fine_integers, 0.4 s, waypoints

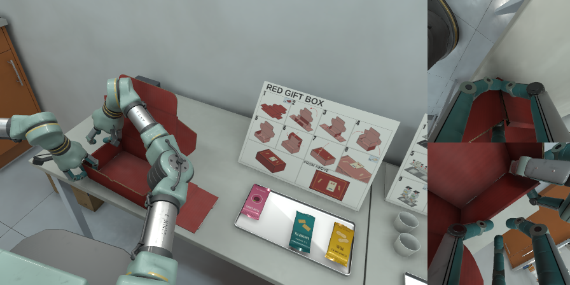R 568 196 98, 2 50 -87, -23 84 48, 28, tips 0 -19 144, 20 12 146, -20 12 147. L 468 195 29, 27 -11 -96, 52 85 5, 4, tips 0 10 141, 8 3 140, -10 -6 143. Base. Camera -19 -334 746, 72 17 -67, 28 -96 6
56756,19582,9835,-3383,29377,7835,2760,0,-1911,14394,2015,1163,14629,-1993,1154,14667,46834,19496,2875,7818,27376,-449,398,0,1029,14138,766,250,13982,-966,-643,14265,0,0,0

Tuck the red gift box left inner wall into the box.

56821,18730,6733,-3219,29534,7867,5563,0,-6119,15059,2009,1151,14633,-1957,1167,14680,46910,19705,2782,7705,27429,-427,1904,100,-972,12837,-1641,937,12068,1432,1956,11370,13,7,3
